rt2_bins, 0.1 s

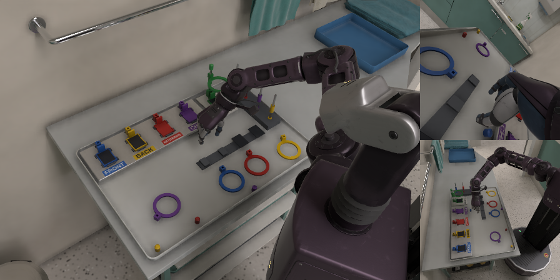R 389 -386 815, 6 -3 -100, 51 86 0, 30, tips 12 10 105, 13 68 105, 5 37 62, -8 34 55, -18 33 50. Base. Camera 160 342 1684, 19 -63 -76, -93 -37 7

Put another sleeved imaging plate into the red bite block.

0 113 117 126 129 130 129 161 128 128 128 128 128 128 128 128 128 128 128 128 128 128 128 128 128 128
